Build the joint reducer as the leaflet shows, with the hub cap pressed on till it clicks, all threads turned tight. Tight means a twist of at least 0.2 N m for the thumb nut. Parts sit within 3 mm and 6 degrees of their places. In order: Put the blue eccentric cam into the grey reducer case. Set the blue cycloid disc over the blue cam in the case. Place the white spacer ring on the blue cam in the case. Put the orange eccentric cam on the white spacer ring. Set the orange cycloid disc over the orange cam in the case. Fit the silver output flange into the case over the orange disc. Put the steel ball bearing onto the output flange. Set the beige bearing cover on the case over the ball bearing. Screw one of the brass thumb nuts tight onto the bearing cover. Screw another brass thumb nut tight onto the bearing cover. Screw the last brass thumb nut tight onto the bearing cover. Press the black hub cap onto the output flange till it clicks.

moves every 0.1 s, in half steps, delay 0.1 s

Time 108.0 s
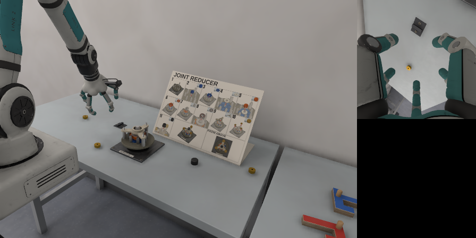C526 R416604511503589546421530447096t500439647i551483647m532544647r469543647l450484647e410475409

R406506587496470495500t500508500i489504500m493491500r507490500l511504500
R412512582485472497500t500508500i489504500m493491500r507490500l511504500
R426518567466478497500t500509500i488504500m493490500r507490500l512504500
R442528552453484497500t500510500i488504500m493490500r507490500l512504500
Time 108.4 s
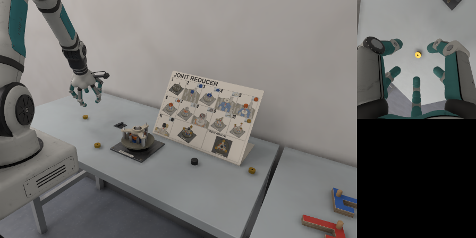C526 R400607526499594533432524430075t500448647i540487647m525535647r476533647l461488647e405484426

R451546541453486497500t500511500i488504500m493490500r507490500l512504500
R457558533458488496500t500512499i489504499m493490499r505494499l506502499
R473556520470492499500t500512499i494502499m496495499r504495499l506502499
R488548507486496499500t500511500i495501500m496495500r503496500l504501500
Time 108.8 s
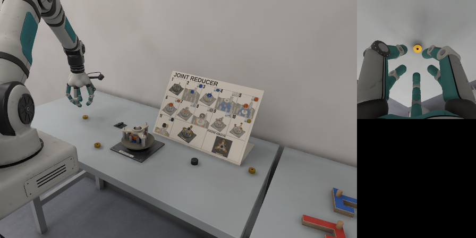C526 R391619533500600502439502421049t500462646i527491647m518524647r483524647l472491646e400502445

R499526498497498500500t500511500m498497500r502497500
Rt500504498i491503497m495493497r505493497l507502497
Rt500501500i499500500m499499500r500499500l501500500
R502498499500500500500t500502500
